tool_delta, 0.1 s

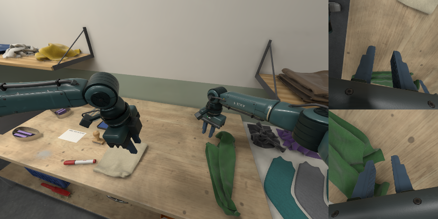R 212 466 478, -1 100 -2, -67 0 75, 26. L -91 328 283, 18 97 14, 18 -17 97, 26. Base. Head 0 34. Camera 1202, 0 56 83, 100 0 0

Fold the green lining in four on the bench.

R490498500500499491500 L500500500
